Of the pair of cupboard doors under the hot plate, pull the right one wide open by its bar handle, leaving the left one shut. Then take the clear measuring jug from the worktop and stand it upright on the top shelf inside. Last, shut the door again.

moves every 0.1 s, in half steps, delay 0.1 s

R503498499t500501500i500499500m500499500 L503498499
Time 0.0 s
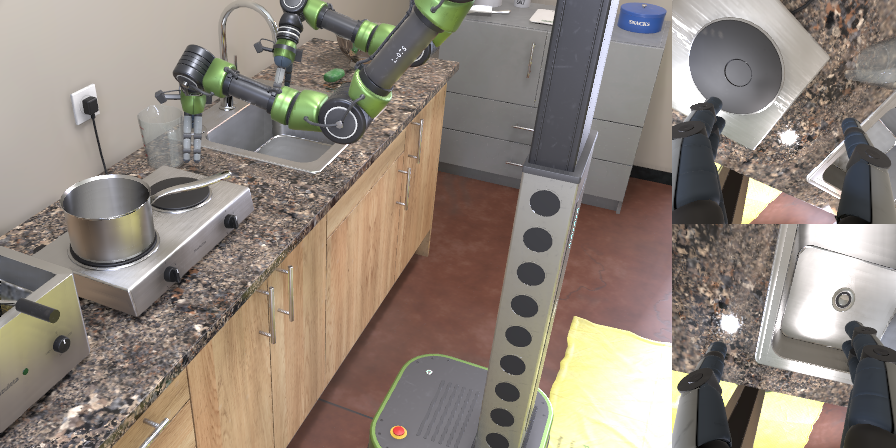C533 R459688710483599502511500599126t500425646i512574647m488574647e550646692 L412688637486599510485488598126t500575645i512426647m488426647e504648587

R508504480501498504500t500509500i500491500m500491500 L500490508499504504500
R517512447499494510500t500512500i500488500m500488500 L496476520500508508500
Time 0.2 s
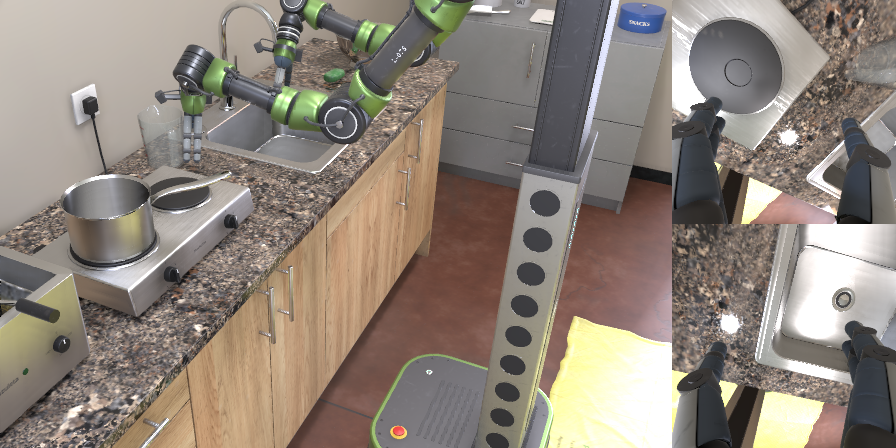C533 R459688709483599502511500599125t500428646i512570647m488570647e550646692 L412688637486599510485488598126t500575645i512426647m488426647e504648587

R526522410499490516500t500511499i500489499m500489499 L493458537500514515500
R534530383499488523500t500510499i500490499m500490499 L490446547499518518500
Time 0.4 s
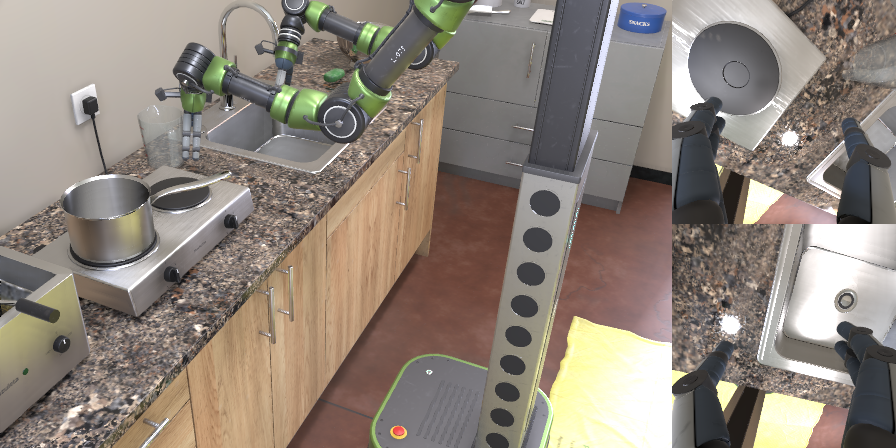C533 R461690702478598501508501600105t500438646i512560647m488560647e553649689 L411685640483598510490488599126t500575645i512426647m488426647e504648588

R538532369499486525500t500511500i500489500m500489500 L487438555500522521500
R542534364498484527500t500512500i500488500m500488500 L486434559499524523500
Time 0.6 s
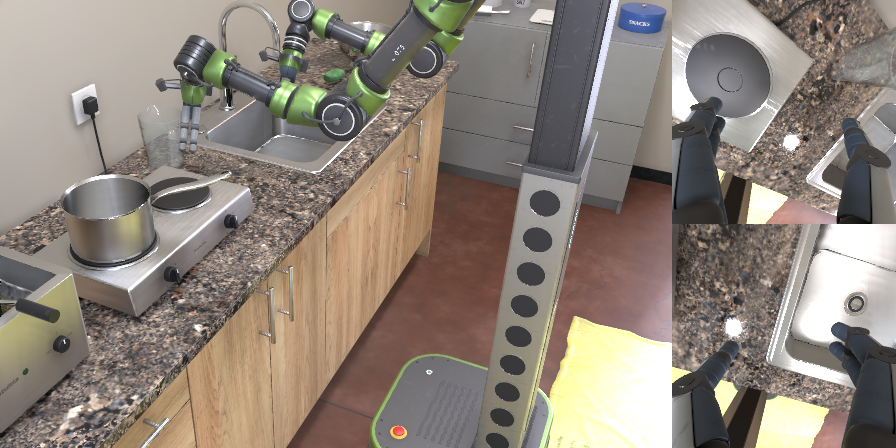C533 R463692694474596501505501600096t500443645i512555646m488555646e560653684 L410681643479597511494488599126t500575645i512426647m488426647e503647590

R543534362498484527500t500512500i500488500m500488500 L486434560499524523500
R543536362498484527500t500512500i500488500m500488500 L487432563499524525500
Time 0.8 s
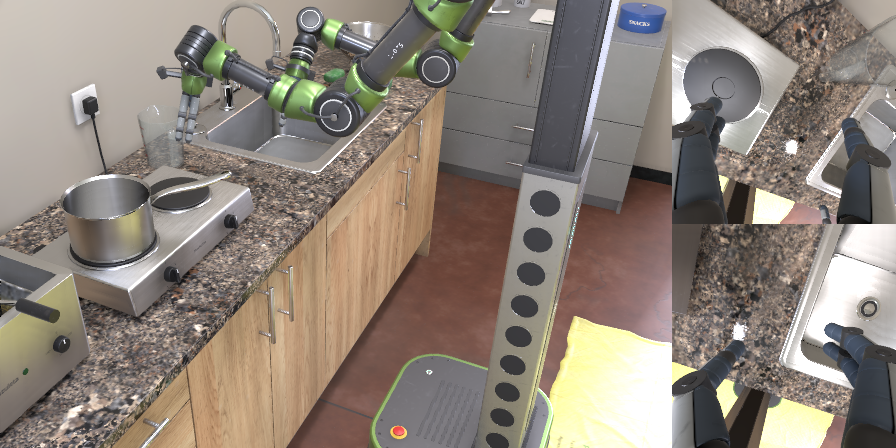C533 R466695684467594499501501600080t500451645i512548647m488548647e567657680 L409676647474596512502488599126t500575645i512426647m488426647e501645592

R544536363497486529500t500505500i500497500m500497500 L487432563499522525500
R546534364496486528500t500516498i500488499m500488499 L487432561501522525500
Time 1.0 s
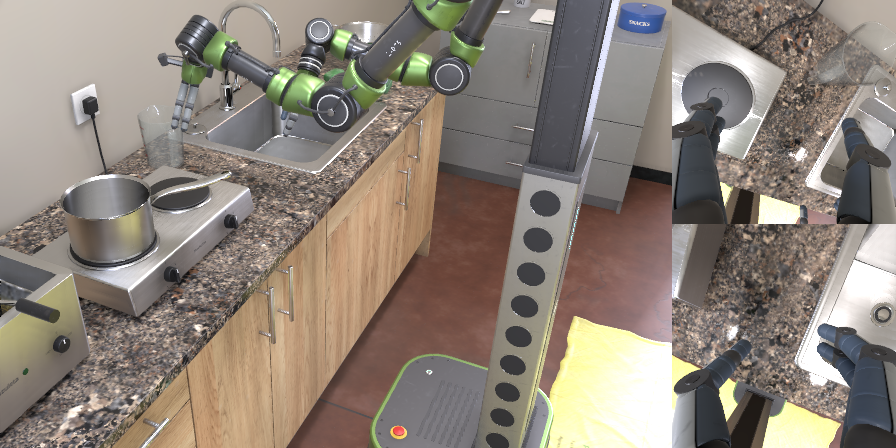C533 R468697673461592498497501600069t500456645i512543647m488543647e574659676 L407672652469594513508489599126t500575645i512426647m488426647e500644594

R548534364496486528500t500504500i500497500m500497500 L486432560501522525500
R548532364496486528500t500516498i500486499m500486499 L486434560501522525500
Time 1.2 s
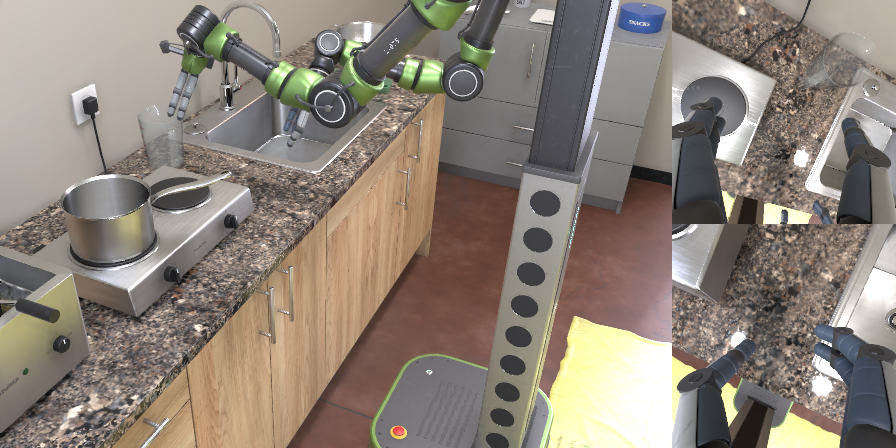C533 R471700663454589495493502600057t500464645i512538646m488538646e581661673 L406666657463592515515489598126t500575645i512426647m488426647e499642596

R548534364496486528500t500496501i500501501m500501501 L487434561501524525500
R550534365495486530500i500503500m500503500 L487434561501522525500
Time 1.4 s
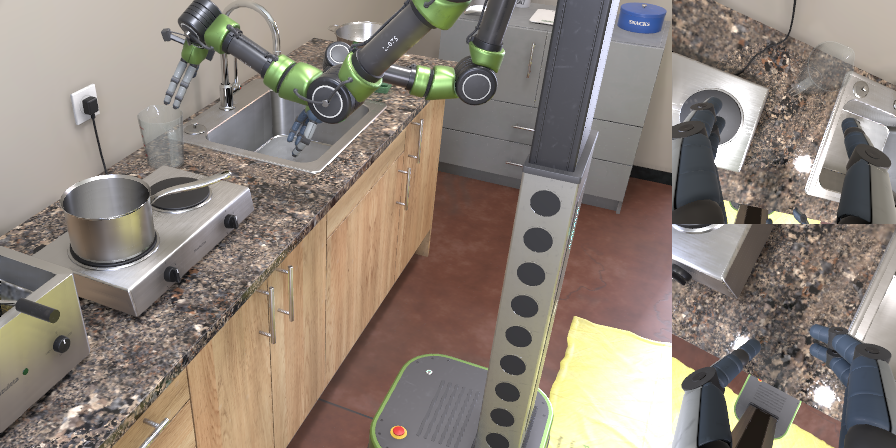C533 R475703652448585493489502599048t500468645i512533646m488533646e588663671 L405661662458589518521491597126t500575645i512426647m488426647e498641598

R552534365495486530500 L487434561501522523500
R554534366495486530500i500503500m500503500 L487432561501522523500
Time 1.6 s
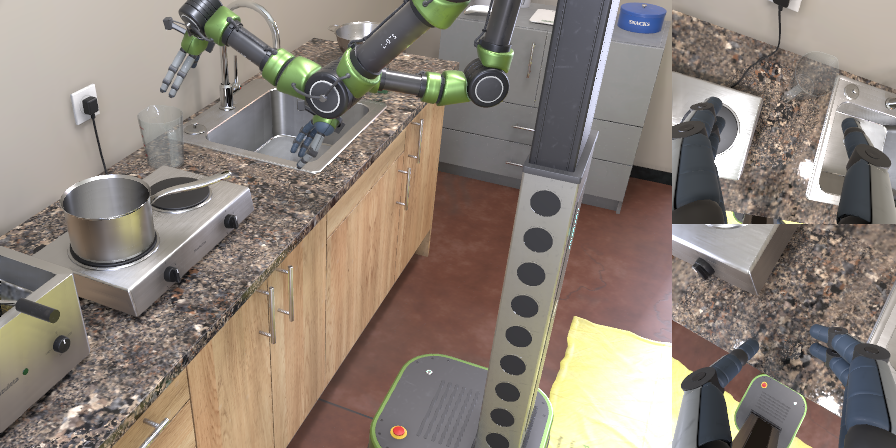C533 R479706639440580489485502599061t500461646i512538646m488538646e594663670 L403655668453586521529492595126t500575645i512426647m488426647e497639600

R556532367495486530500 L488432559502522526500
R556532367495486530500 L488432559502522526500
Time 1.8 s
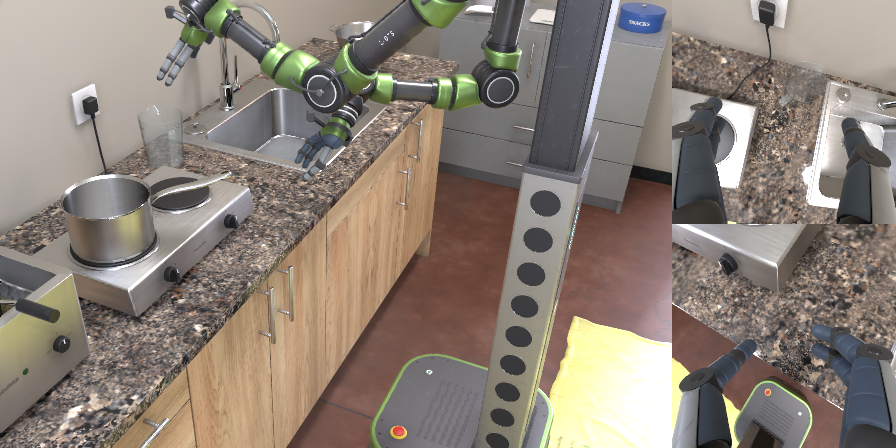C533 R481708632436576487482502598062t500460646i512539647m488539647e599663671 L402651671450583524533494594126t500575645i512426647m488426647e495637602

R558532367495486530500 L488434559502522526500
R558532367495486530500 L488434559502522526500
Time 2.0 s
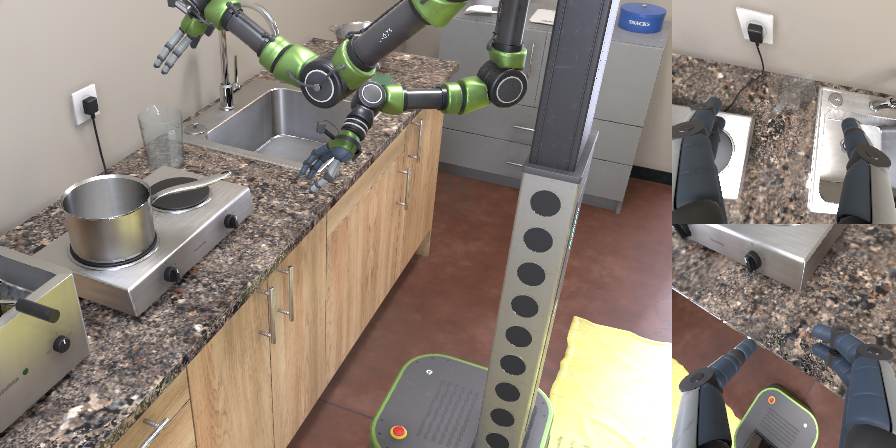C533 R485710621431571484479501598062t500460646i512539647m488539647e603663672 L401646676446579527539495592126t500575645i512426647m488426647e494635605

R556532373494488527500 L489438555503520524500
R554528381494488527500 L490442551504518522500
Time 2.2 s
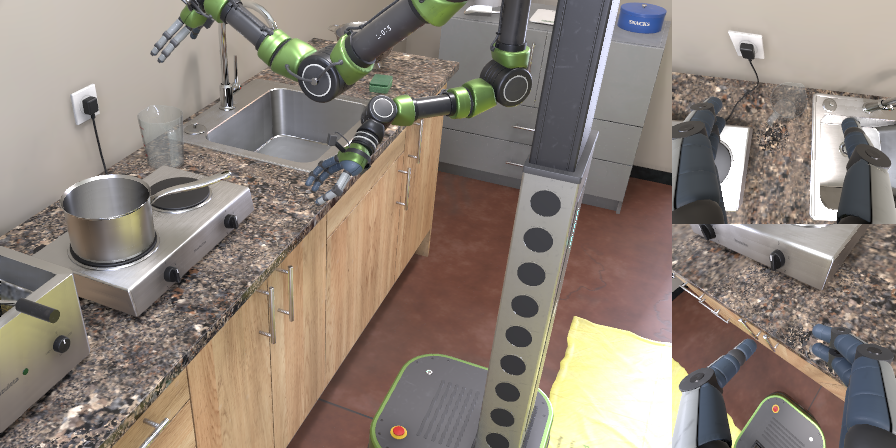C533 R489712611426565481475500597062t500460646i512539647m488539647e605663673 L400641680442576531545498589126t500575645i512426647m488426647e493633607

R544522407495490522500 L493456537503514518500
R529514440
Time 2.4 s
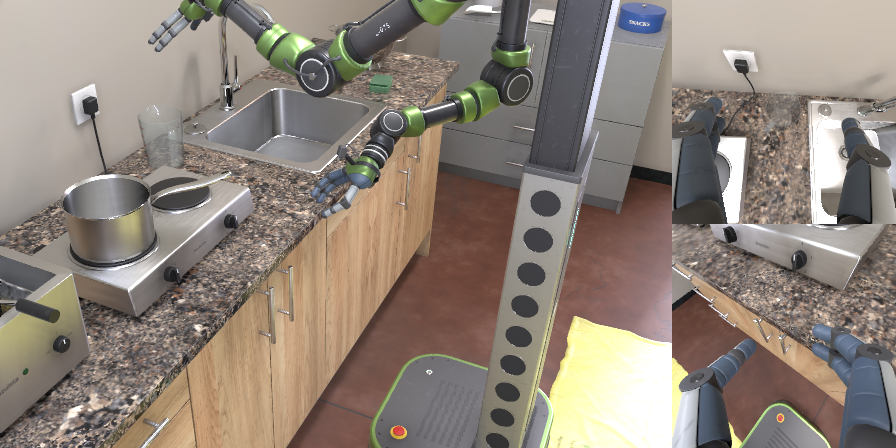C533 R493714603423560478473500596062t500460646i512539647m488539647e605663673 L399637684440572534549499587126t500575645i512426647m488426647e492631608

R515506471 L499486510
hold
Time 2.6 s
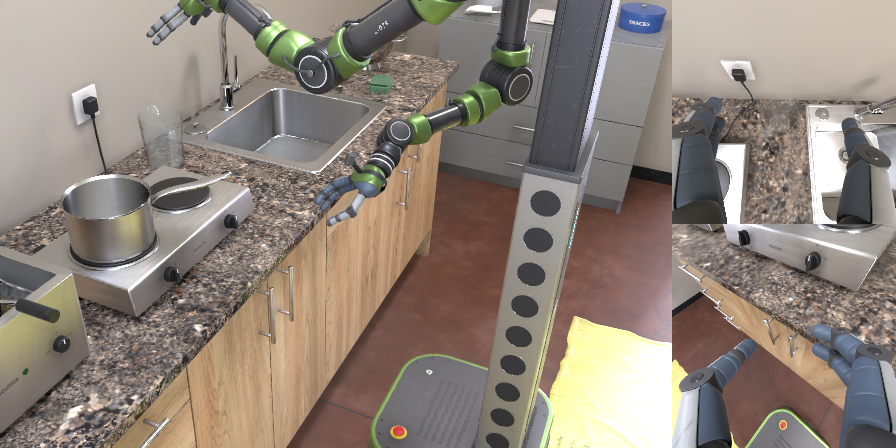C533 R494715599421557477471499596062t500460646i512539647m488539647e605663674 L399636685439571535550500587126t500575645i512426647m488426647e492630609

hold
hold
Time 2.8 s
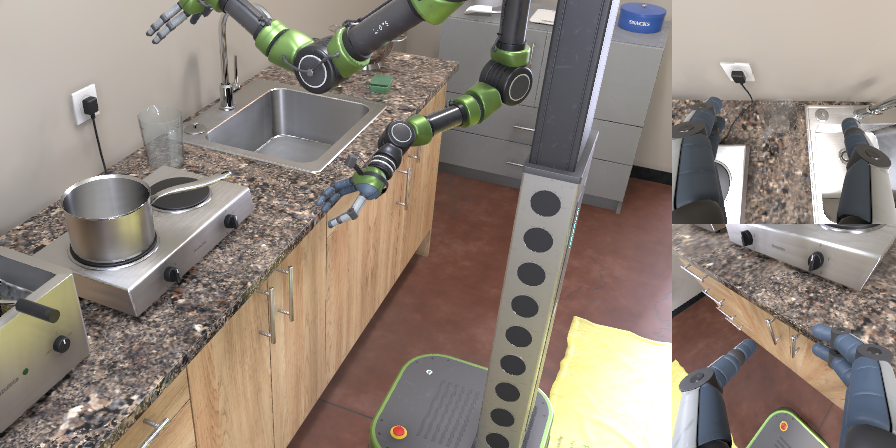C533 R494715599421557477471499596062t500460646i512539647m488539647e605663674 L398636685439571535550500586126t500575645i512426647m488426647e492630609

L504498499
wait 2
R503498499
hold
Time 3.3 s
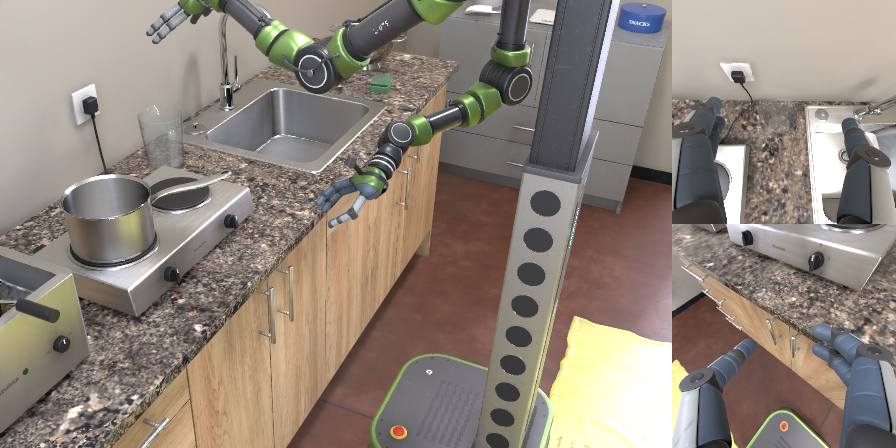C533 R494715599422557477471500596062t500460646i512539647m488539647e605663674 L399636685439571535550500587126t500575645i512426647m488426647e492630609

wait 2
R503504499e500506500 L503504499e497504501
R503514499e500518500 L503514499e497514501
R503530499e500532500 L503530499e497528501
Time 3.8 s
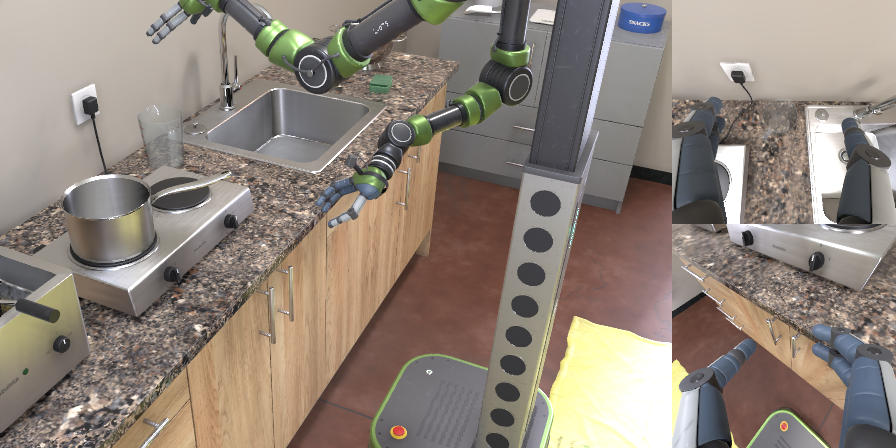C533 R494715599422557477471500596062t500460646i512539647m488539647e605664674 L399636685439571535550500587126t500575645i512426647m488426647e492631609

R503544499e498546499 L503544499e497542501
R502558501e498554499 L502558501e498552499
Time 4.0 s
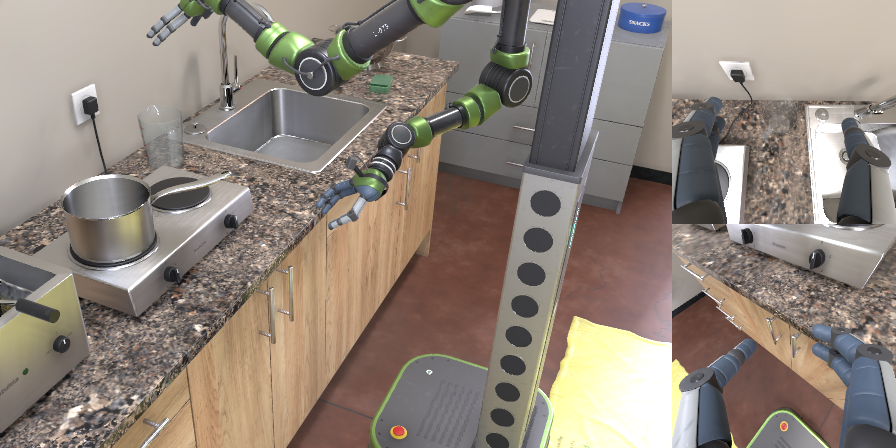C533 R494718599422557477471500596062t500460646i512539647m488539647e604667674 L399639685439571535550500587126t500575645i512426647m488426647e492634609

R502568501e497558497 L502568501e500558500
R502568501e497558497 L502566501e500560500
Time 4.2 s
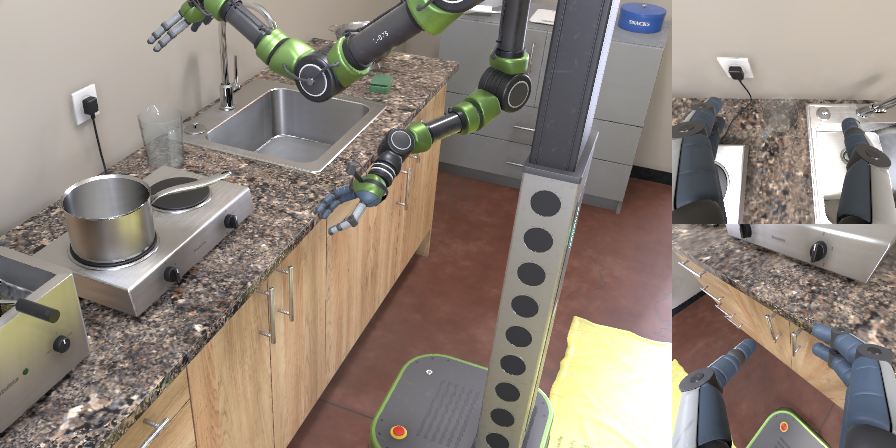C533 R494722599422557477471500596062t500460646i512539647m488539647e604671673 L399643685439571535550500587126t500575645i512426647m488426647e492638608

R502564501e498558499 L504562499e500558500
R503560499e498558499 L504558499e498556499
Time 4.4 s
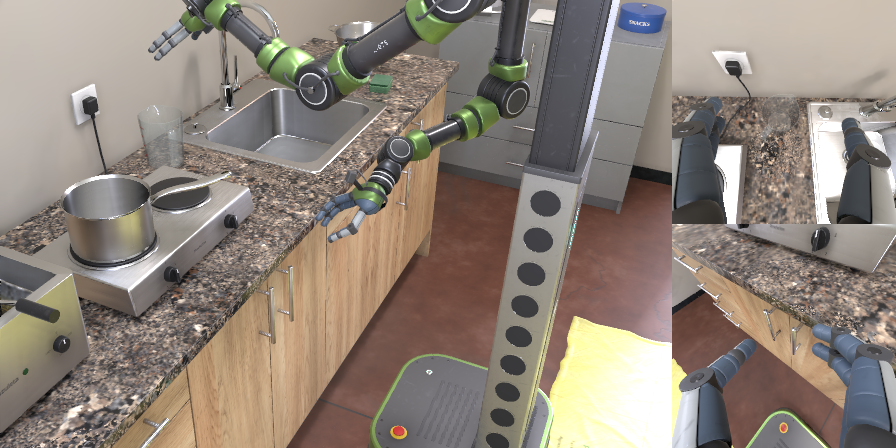C533 R494728599421557477471500596062t500460646i512539647m488539647e604676673 L398649685439571535550500587126t500575645i512426647m488426647e492643608

R503556499e498558499 L504554499e497556501
R503556499e498558499 L503556499e497556501
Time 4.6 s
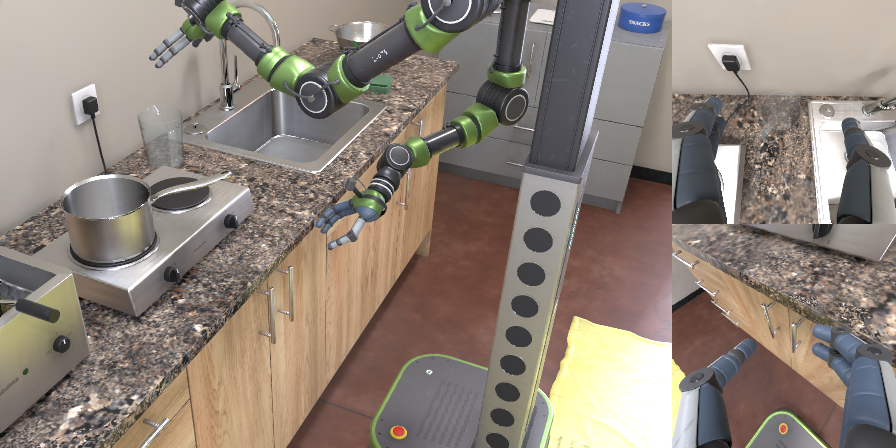C533 R494732599421557477471500596062t500460646i512539647m488539647e604680673 L399653685439571535550500587126t500575645i512426647m488426647e492647608

R503556499e498558499 L503558499e497556501
R502556501e500558500 L503556499e497556501
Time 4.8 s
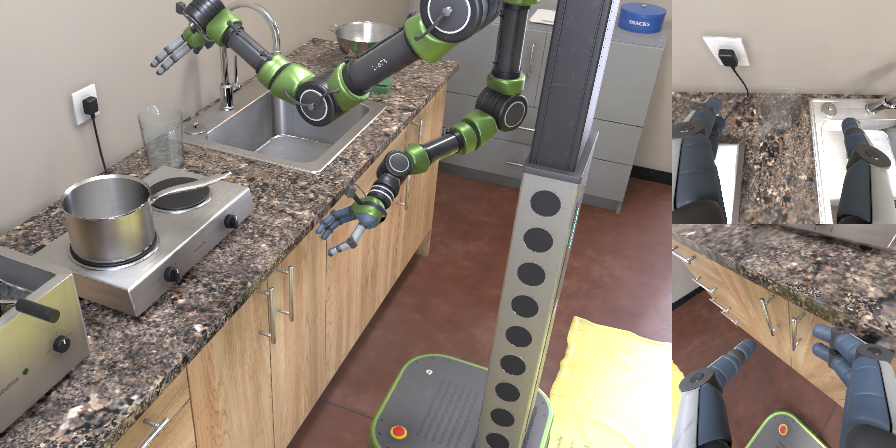C533 R494737599421557477471500596062t500460646i512539647m488539647e604684673 L399658685439571536550500587126t500575645i512426647m488426647e492652608

R502556501e498558499 L503556499e497556501
R502558501e498558499 L503556499e497556501
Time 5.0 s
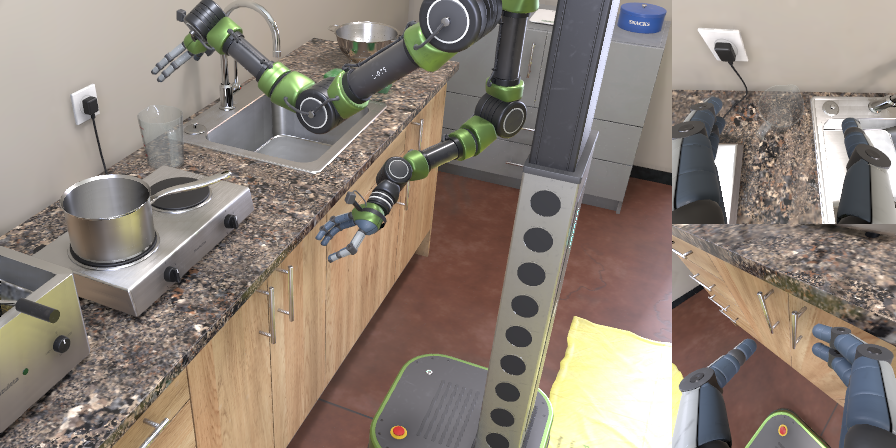C533 R494741599422557477471500596062t500460646i512539647m488539647e604689673 L399662685439571535550500587126t500575645i512426647m488426647e492656608

R503558499e498558499 L503556499e497556501
R503556499e498558499 L503556499e497556501
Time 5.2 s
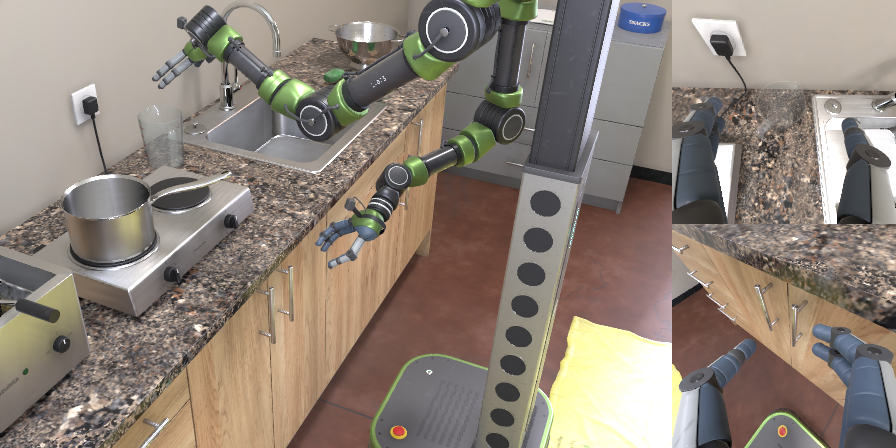C533 R495747599422557477471500596062t500460646i512539647m488539647e604693673 L399668685439571535550500587126t500575645i512426647m488426647e492661608

R503556499e498558499 L503556499e497556501
R502556501e498558499 L502556501e497556501
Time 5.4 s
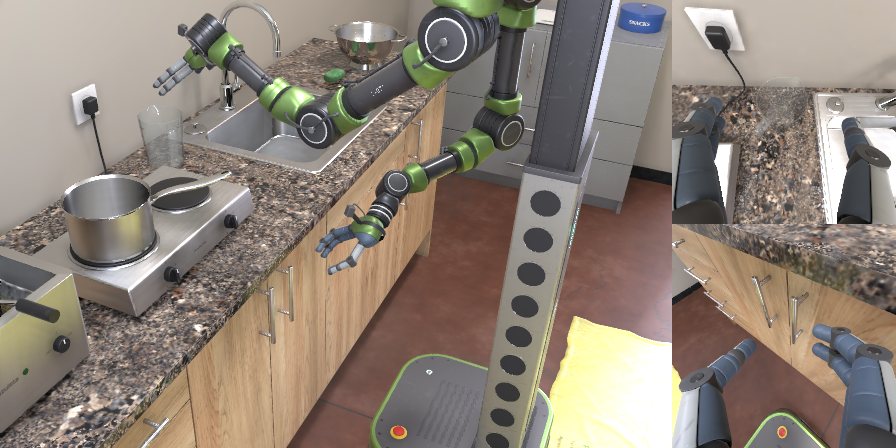C533 R495750599422557477471500596062t500460646i512539647m488539647e604698673 L399671685439571535550500587126t500575645i512426647m488426647e492665608

R502556501e500558500 L502554501e497556501
R502556501e498560499 L502554501e497556501
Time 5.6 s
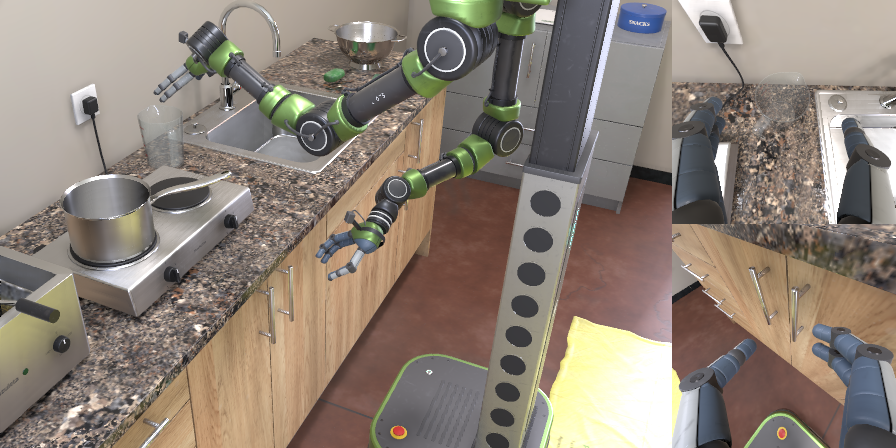C533 R495756599422557477471500596062t500460646i512539647m488539647e604702673 L399677685439571535550500587126t500575645i512426647m488426647e492669608

R503550499e500560500 L504550499e497556501
R503542499e502556501 L504542499e495550503
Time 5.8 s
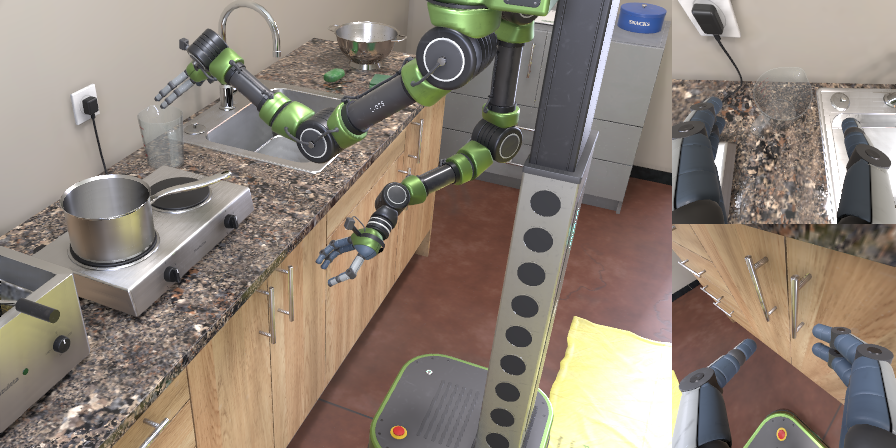C533 R495759599422557477471500596062t500460646i512539647m488539647e604706673 L399680685439571535550500587126t500575645i512426647m488426647e492674608

R503528499e500542500 L503528499e495536503
hold
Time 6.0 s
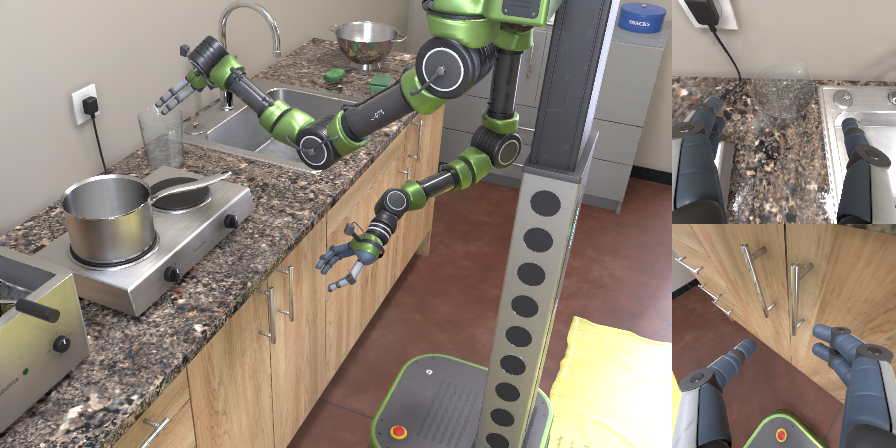C533 R495762599422557477471500596062t500460646i512539647m488539647e605710674 L399683685439571535550500586126t500575645i512426647m488426647e492678609

R500506500
hold
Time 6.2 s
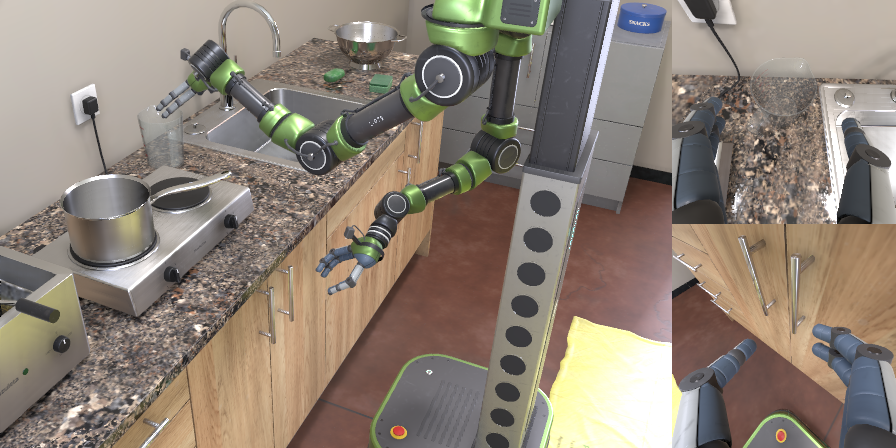C533 R495763599422557477471500596062t500460646i512539647m488539647e605712674 L399684685439571535550500586126t500575645i512426647m488426647e492679609

hold
hold
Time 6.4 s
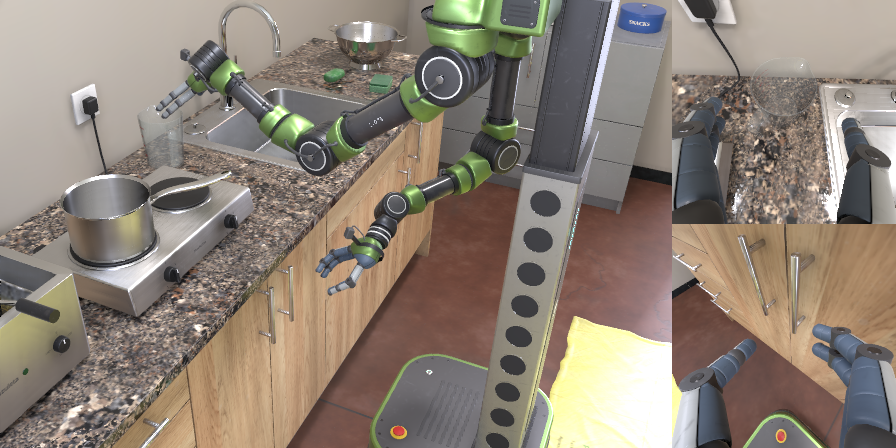C533 R494763599422557477471500596062t500460646i512539647m488539647e605712674 L399684685439571535550500587126t500575645i512426647m488426647e492679609

hold
R484508499498506499500t500505500i500495500m500495500
R463518497498512499500
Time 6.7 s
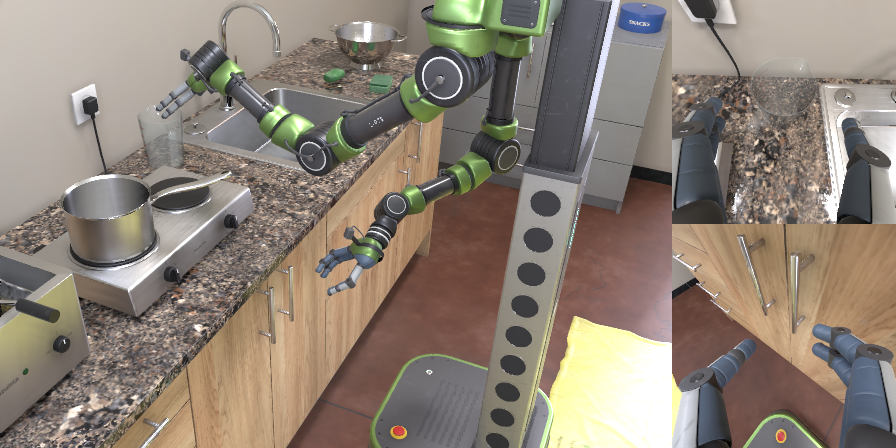C533 R494763599422557477471500596062t500460646i512539647m488539647e604712673 L399684685439571535550500587126t500575645i512426647m488426647e492679609

R443528495498518499500t500505500i500495500m500495500
R433534494500520500500t500505500i500495500m500495500
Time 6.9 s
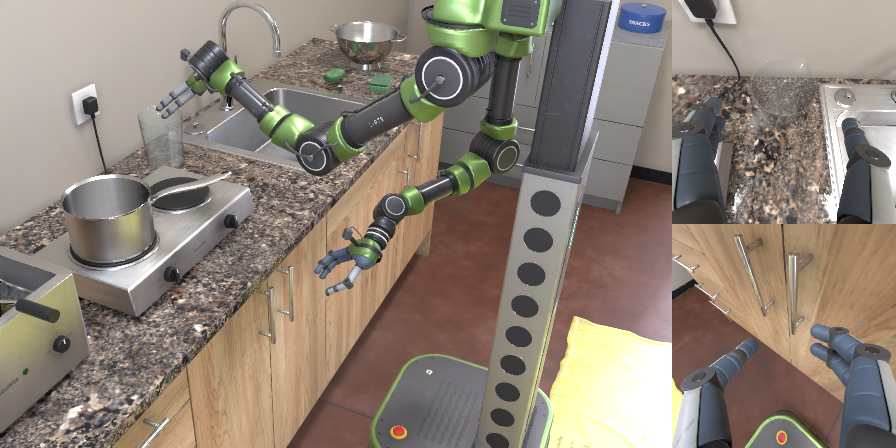C533 R491765599421557479474500597054t500464646i512535647m488535647e601712671 L399684685439571535550500587126t500575645i512426647m488426647e492679609

R430538495500520500500t500505500i500495500m500495500
R430538495500520500500t500505500i500495500m500495500
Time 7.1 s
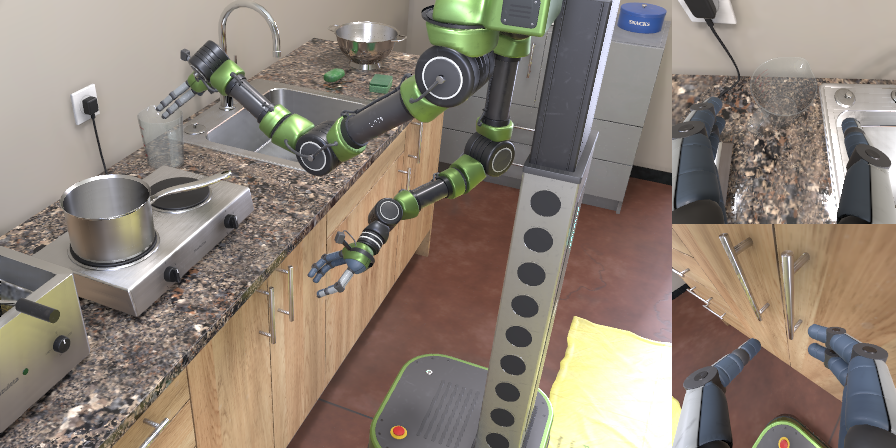C533 R485768599420557484481501598047t500468646i512532647m488532647e596712668 L399684685439571535550500587126t500575645i512426647m488426647e492679609

R435538494500516500500t500506500i500495500m500495500
R439536494500512500500t500506500i500495500m500495500
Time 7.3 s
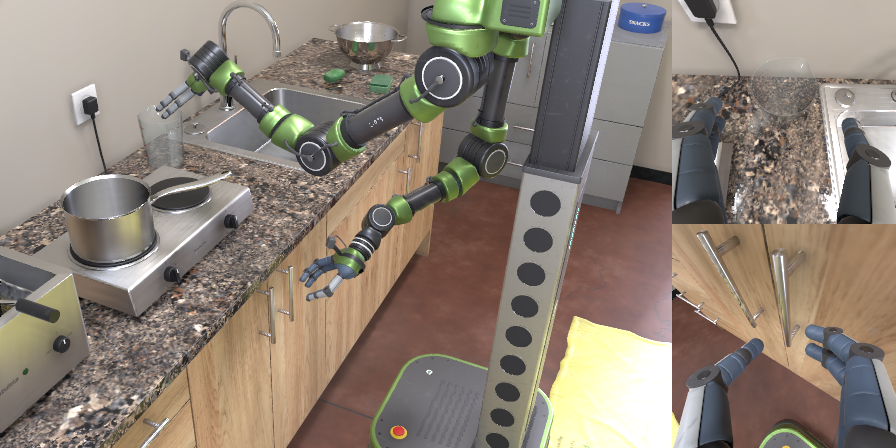C533 R481771598419557487484501599043t500470646i512530647m488530647e592711665 L398684685439571535550500587126t500575645i512426647m488426647e492679609

R447534494t500506500i500495500m500495500
R456528495t500506500i500495500m500495500
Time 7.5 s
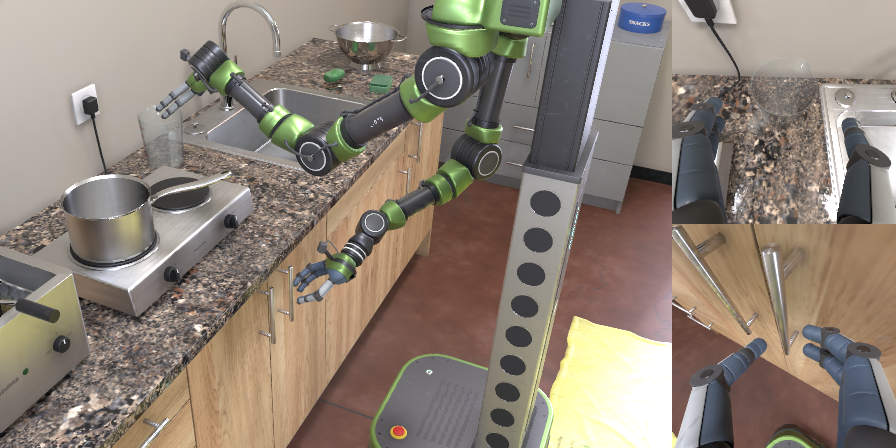C533 R475774598419557490488501599035t500475646i512526647m488526647e587711663 L399684685439571535550500587126t500575645i512426647m488426647e492679609

R471518497t500506500i500495500m500495500
Rt500506500i500495500m500495500 L504498501
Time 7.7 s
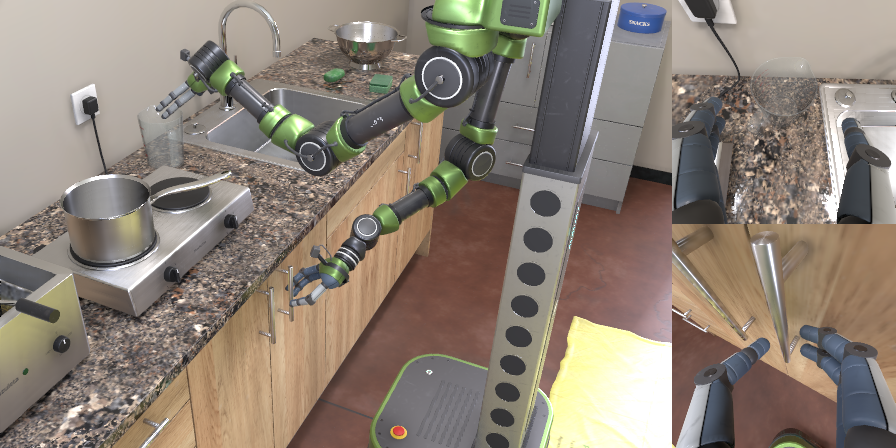C533 R472776597419557490488501599028t500478646i512523647m488523647e583710661 L398684685439571535550500587126t500575645i512426647m488426647e492679609

Rt500506500i500495500m500495500
R500500500t500506500i500495500m500495500
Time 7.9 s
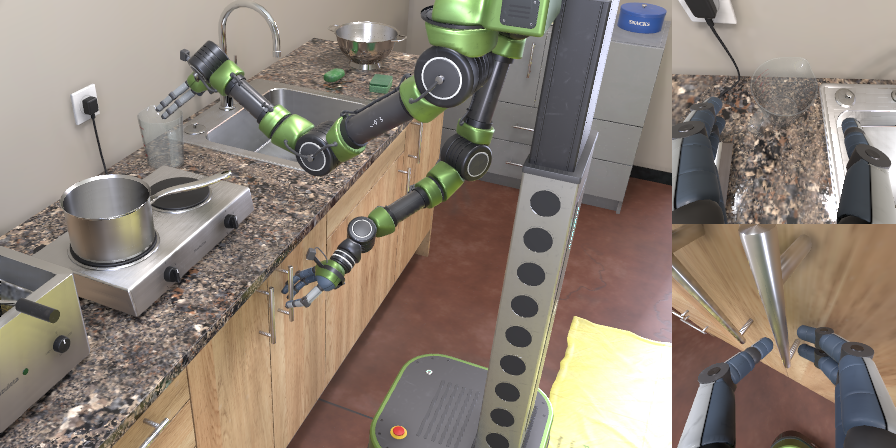C533 R471777598419557490488501599023t500481646i512521647m488521647e583710660 L398685685439571535550500587126t500575645i512426647m488426647e492679609

Rt500506500i500495500m500495500
Rt500506500i500495500m500495500
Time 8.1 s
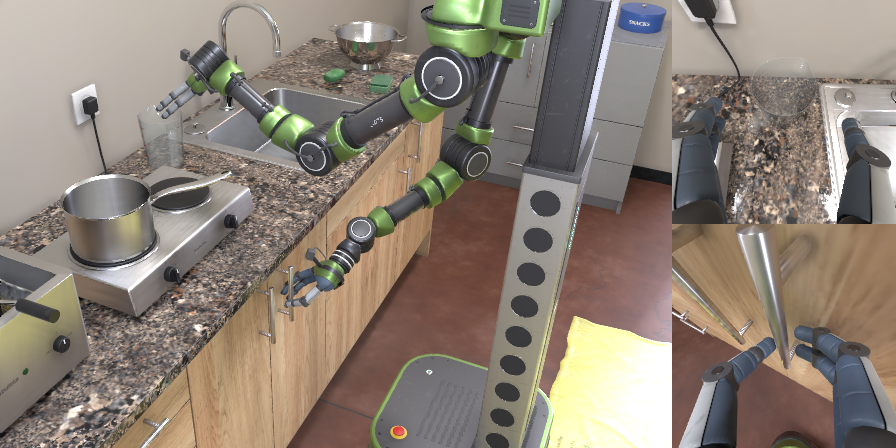C533 R471777598419557490488501599015t500486646i512517647m488517647e582710660 L399684685439571535550500587126t500575645i512426647m488426647e492679609

Rt500506500i500495500m500495500
Rt500506500i500495500m500495500
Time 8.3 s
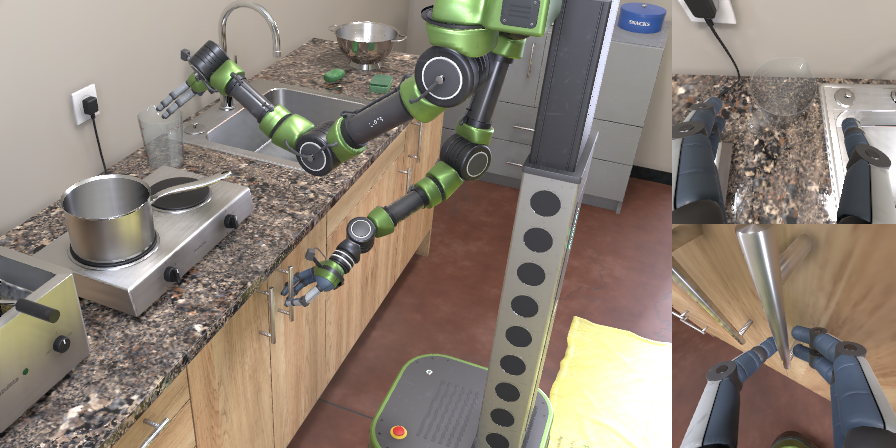C533 R471777597419557490488501599009t500489646i512515647m488515647e582710660 L399684685439571535550500587126t500575645i512426647m488426647e492679609

Rt500500499i500495500m500495500
Rt500499499i500495500m500494500
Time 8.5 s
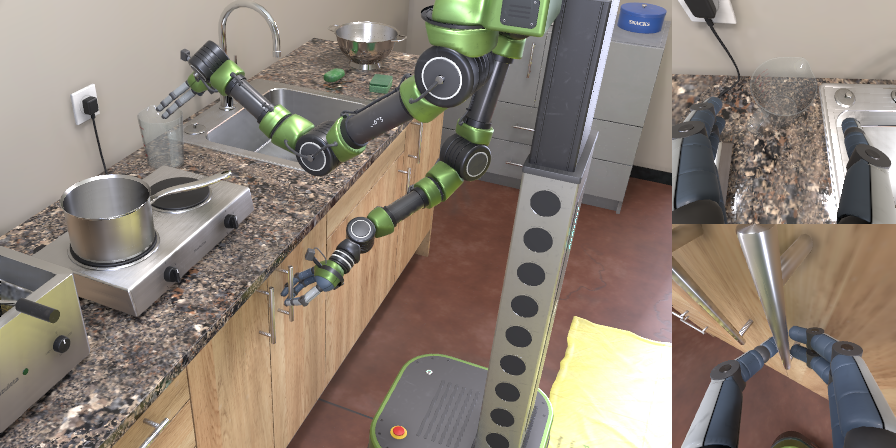C533 R471777597419557490488501599006t500490646i512512647m488513647e582710660 L399684685439571536550500587126t500575645i512426647m488426647e492679609

Ri500494500m500499500
Ri500494500m500500499
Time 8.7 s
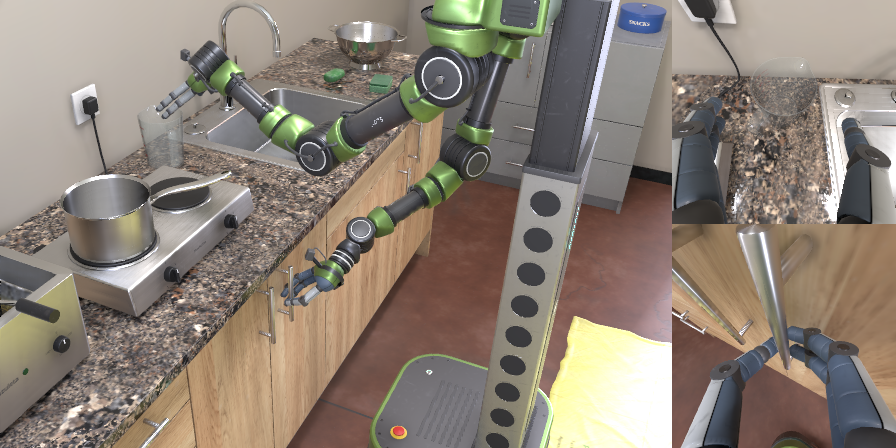C533 R471777598419557490488501599005t500488646i512509647m488512648e582710660 L399684685439571535550500587126t500575645i512426647m488426647e492679609

R506498500t500507497i500495498m500493497
R523498494500492500500t500519490i500488493m500483492
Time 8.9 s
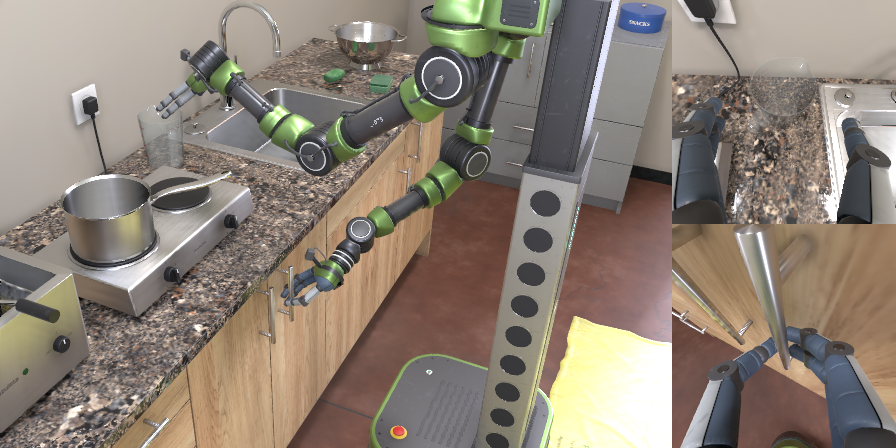C533 R471777598419557490488501599003t500489645i512505647m488512647e582710660 L399684685439571536550500587126t500575645i512426647m488426647e492679609

R543498490501484498500t500529482i500481488m500474487
R573498487501474498500t500530481i500482489m500472486
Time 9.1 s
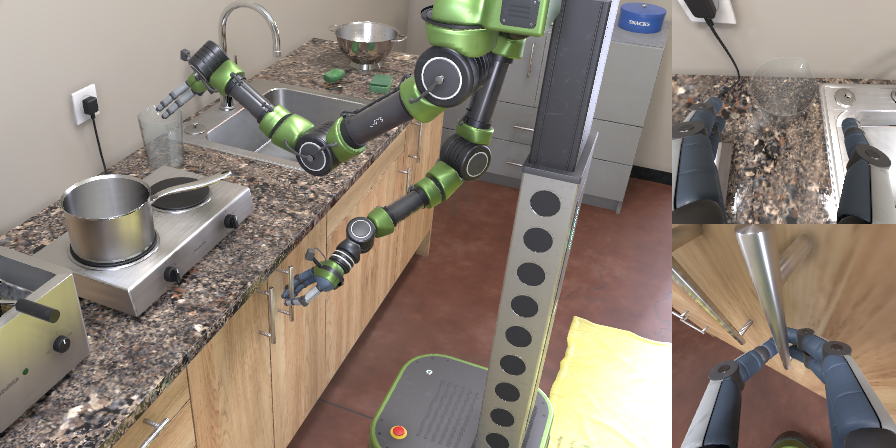C533 R472777597419557488486500599000t500493643i512499642m488509646e583710661 L398685685439571536550500587126t500575645i512426647m488426647e492679609

R596498486501468496500t500526483i500486491
R614498491501464496500m500483491
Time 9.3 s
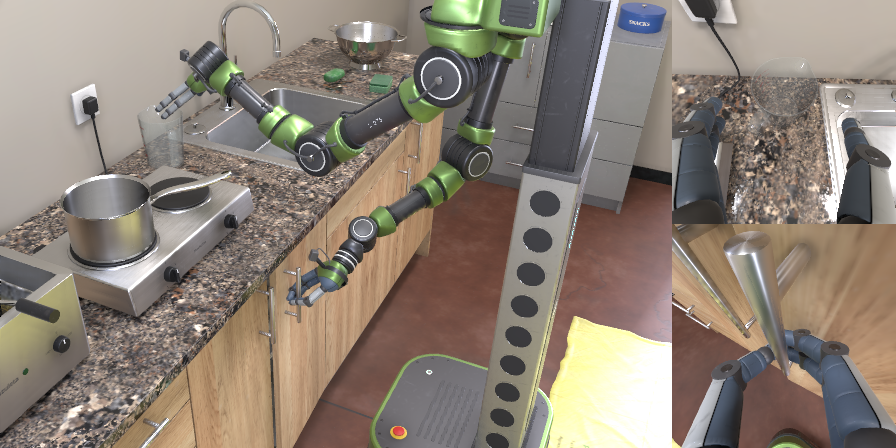C533 R476777595420558484480500598000t500497641i512499642m488500643e588711663 L398685685439571536550500587126t500575645i512426647m488426647e492679609

R621498495501462496500i500485492 L504498501
R625498503501464496500t500522486
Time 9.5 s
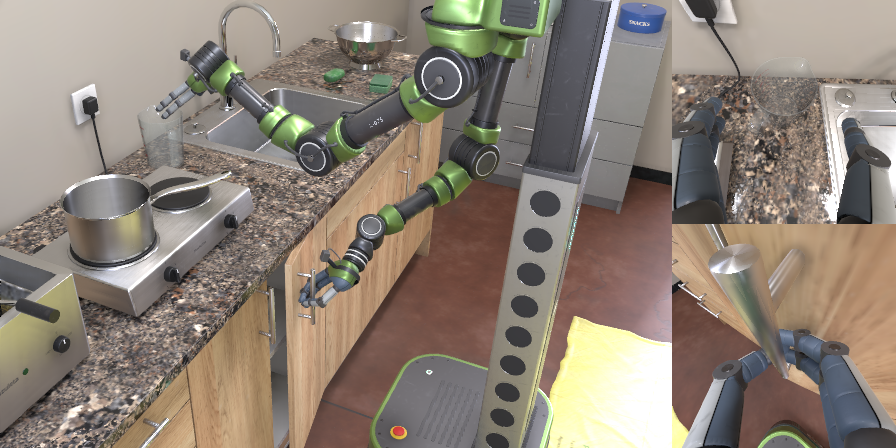C533 R485777594423559477472500596000t500497641i512499642m488500643e593711666 L399684685439571536550500587126t500575645i512426647m488426647e492679609

R627498510502466494500m500484490
R628498519502470494500t500522485 L502498501
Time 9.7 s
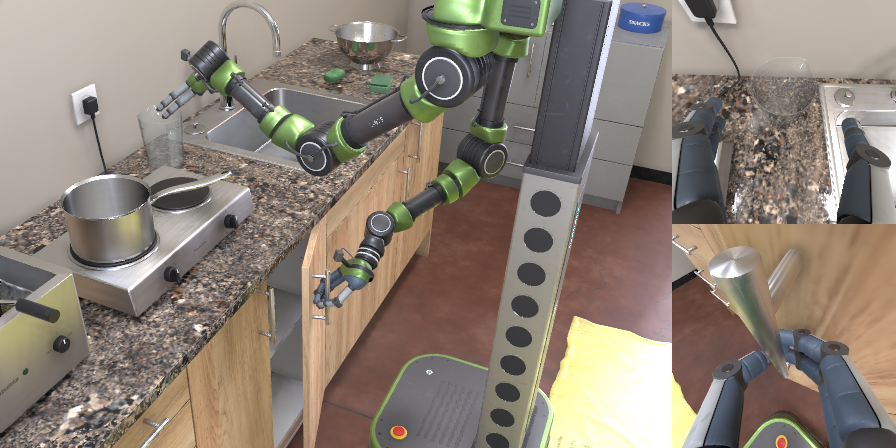C533 R494777594426560470463500593000t500497641i512499642m488500643e599712670 L399684685439571536550500586126t500575645i512426647m488426647e492679609

R626498524502472494500
R622498531501476496500
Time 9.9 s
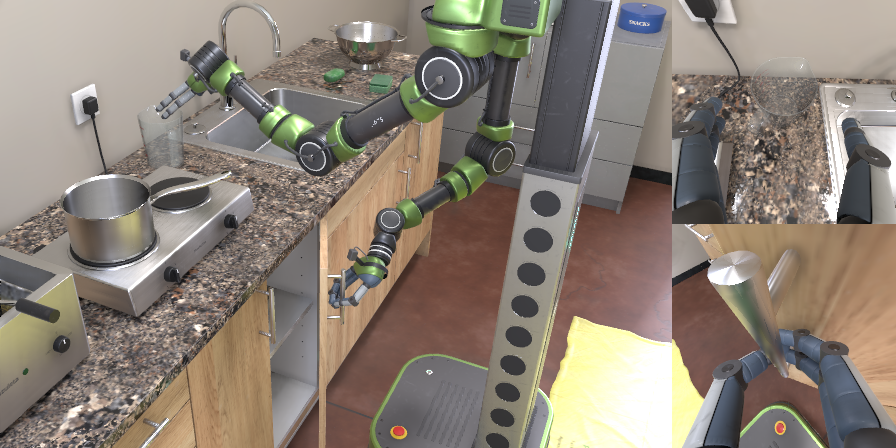C533 R504777595429561465456500590000t500497641i512499642m488500643e605712674 L399684685439571536550500586126t500575645i512426647m488426647e492679609

R615498535501480496500
R598498536501486496500
